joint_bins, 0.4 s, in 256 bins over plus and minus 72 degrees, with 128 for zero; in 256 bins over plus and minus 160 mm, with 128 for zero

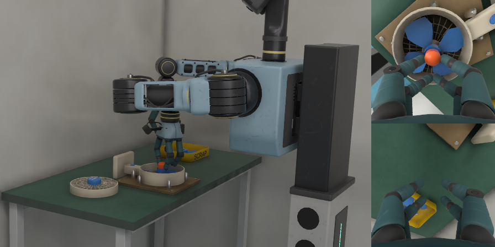R joints 89 45 -88 88 89 -92 5, 529 -226 126, 0 0 -100, 79 61 0, 26, tips 19 -21 131, 19 21 131, -19 21 131, -19 -21 131. L joints 85 6 -94 89 84 -85 -126, 408 -65 64, 0 0 -100, 86 -50 0, 22, tips 20 19 130, 19 -19 131, -19 -7 126, -19 7 127. Torso joints 652. Base. Camera -572 1534 532, 49 -85 -18, -86 -51 4

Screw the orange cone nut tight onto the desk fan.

127 128 128 128 128 129 128 60 128 128 128 128 128 128 128 128 128 128 128 128 133 138 132 132 133 124 128 98 127 135 129 128 119 128 128 113 132 128 143 132 131 128 128 128
